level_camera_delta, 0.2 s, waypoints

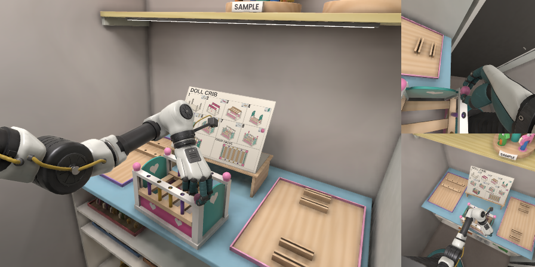R 9 421 548, 0 100 0, 47 0 -88, 18, tips 15 29 124, 24 63 126, 6 63 126, -10 43 56, -22 42 51. Base. Camera 601, 1 40 92, 100 -3 0

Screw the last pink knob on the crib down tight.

R500501500501468501509t499494500i500506500m500506500r500500500l500500500 B500500500
